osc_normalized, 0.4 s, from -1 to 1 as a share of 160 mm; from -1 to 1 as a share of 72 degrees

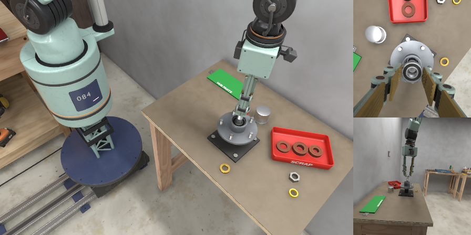R 674 313 204, 0 0 -100, 45 -90 0, 45. Base. Camera 947 -194 805, -48 40 -78, 65 76 0

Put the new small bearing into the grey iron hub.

[-0.001, -0.001, -0.074, 0.000, 0.000, -0.007, 0.59, 0.000, 0.000, 0.000]
